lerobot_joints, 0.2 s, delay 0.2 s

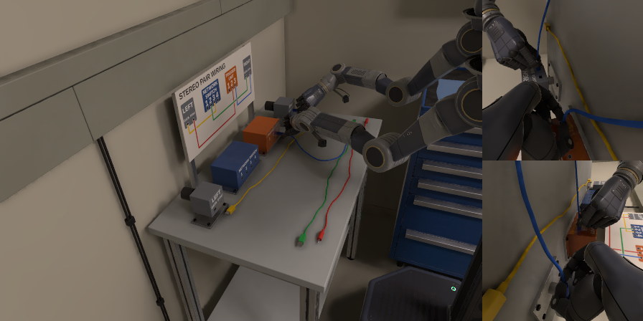R joints 28 46 3 38 57 -75 -150, 660 -341 42, 76 1 -65, -1 100 0, 0, tips 20 36 105, 19 54 106, 7 43 65, -10 41 58, -21 40 53. L joints -28 46 -5 36 30 -27 -95, 659 -156 33, 76 0 -64, 1 100 1, 0, tips 19 -36 105, 19 -54 107, 7 -43 66, -10 -40 59, -21 -39 54. Torso joints 651. Base. Camera 206 966 736, 42 -72 -56, -89 -45 -9
{"right_j1.pos": 28.2, "right_j2.pos": 45.8, "right_j3.pos": 2.7, "right_j4.pos": 38.5, "right_j5.pos": 56.8, "right_j6.pos": -74.8, "right_j7.pos": -149.9, "right_grip.pos": 0, "right_thumb_x.pos": 19.8, "right_thumb_y.pos": 35.9, "right_thumb_z.pos": 104.7, "right_index_x.pos": 19.1, "right_index_y.pos": 54.0, "right_index_z.pos": 106.2, "right_middle_x.pos": 6.5, "right_middle_y.pos": 43.4, "right_middle_z.pos": 65.5, "right_ring_x.pos": -9.7, "right_ring_y.pos": 40.6, "right_ring_z.pos": 58.2, "right_little_x.pos": -21.4, "right_little_y.pos": 40.3, "right_little_z.pos": 52.5, "left_j1.pos": -28.4, "left_j2.pos": 45.9, "left_j3.pos": -4.7, "left_j4.pos": 36.5, "left_j5.pos": 30.1, "left_j6.pos": -26.8, "left_j7.pos": -94.6, "left_grip.pos": 0, "left_thumb_x.pos": 18.6, "left_thumb_y.pos": -35.5, "left_thumb_z.pos": 104.8, "left_index_x.pos": 18.9, "left_index_y.pos": -54.5, "left_index_z.pos": 106.9, "left_middle_x.pos": 6.6, "left_middle_y.pos": -43.5, "left_middle_z.pos": 66.2, "left_ring_x.pos": -9.8, "left_ring_y.pos": -40.3, "left_ring_z.pos": 58.6, "left_little_x.pos": -21.2, "left_little_y.pos": -39.3, "left_little_z.pos": 53.6, "t1.pos": 651.0, "forward.pos": 0.0, "left.pos": 0.0, "turn_left.pos": 0.0}

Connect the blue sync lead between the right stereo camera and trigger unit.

{"right_j1.pos": 28.4, "right_j2.pos": 45.1, "right_j3.pos": 2.8, "right_j4.pos": 40.2, "right_j5.pos": 56.9, "right_j6.pos": -74.9, "right_j7.pos": -149.4, "right_grip.pos": 0, "right_thumb_x.pos": 18.3, "right_thumb_y.pos": 37.9, "right_thumb_z.pos": 104.7, "right_index_x.pos": 19.9, "right_index_y.pos": 54.8, "right_index_z.pos": 106.2, "right_middle_x.pos": 6.5, "right_middle_y.pos": 43.6, "right_middle_z.pos": 67.7, "right_ring_x.pos": -9.7, "right_ring_y.pos": 41.2, "right_ring_z.pos": 60.1, "right_little_x.pos": -21.6, "right_little_y.pos": 40.7, "right_little_z.pos": 53.8, "left_j1.pos": -28.3, "left_j2.pos": 45.0, "left_j3.pos": -4.6, "left_j4.pos": 38.1, "left_j5.pos": 29.2, "left_j6.pos": -26.9, "left_j7.pos": -93.8, "left_grip.pos": 0, "left_thumb_x.pos": 18.6, "left_thumb_y.pos": -35.5, "left_thumb_z.pos": 105.7, "left_index_x.pos": 18.9, "left_index_y.pos": -53.5, "left_index_z.pos": 106.9, "left_middle_x.pos": 6.6, "left_middle_y.pos": -43.5, "left_middle_z.pos": 66.5, "left_ring_x.pos": -9.9, "left_ring_y.pos": -40.7, "left_ring_z.pos": 58.0, "left_little_x.pos": -21.5, "left_little_y.pos": -39.1, "left_little_z.pos": 53.5, "t1.pos": 651.1, "forward.pos": 0.5, "left.pos": 0.0, "turn_left.pos": 0.1}
